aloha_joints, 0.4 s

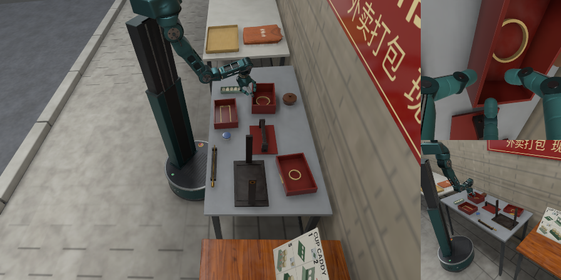R joints -52 18 80 14 -109 35, 349 345 929, 35 21 -91, 88 26 40, 41, tips 0 -29 152, 25 14 152, -25 14 152. Torso joints 845. Base. Camera 1081 -898 2121, -45 48 -75, 79 60 -10
[-0.899, 0.312, 1.403, 0.244, -1.902, 0.618, 0.28, 0.000, -0.029, 0.152, 0.025, 0.014, 0.152, -0.025, 0.014, 0.152, 0.845, 0.000, 0.000, 0.000]

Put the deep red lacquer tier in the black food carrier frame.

[-0.987, 0.437, 1.204, 0.162, -1.927, 0.511, 0.28, 0.000, -0.029, 0.152, 0.026, 0.015, 0.152, -0.026, 0.015, 0.152, 0.845, 0.000, 0.000, 0.000]
